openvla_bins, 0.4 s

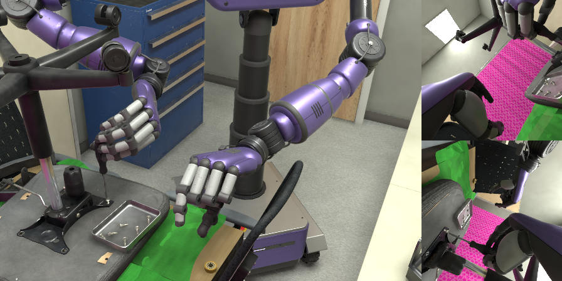R -293 21 1271, -73 53 -42, 65 36 -67, 26, tips 26 55 218, 37 106 219, 7 108 219, -21 102 213, -48 106 191. L -43 200 1134, -34 91 -24, 51 40 76, 45, tips 27 -33 218, 27 -132 220, 11 -76 130, -17 -70 116, -37 -68 104. Camera 1605, 2 -86 -52

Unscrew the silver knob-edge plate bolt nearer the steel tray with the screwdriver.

130 131 129 127 164 151 16 128 128 128 128 128 128 128 128 128 128 128 128 128 128 128 128 128 128 128 128 128 68 128 128 128 128 128 128 128 128 128 128 128 128 128 128 128
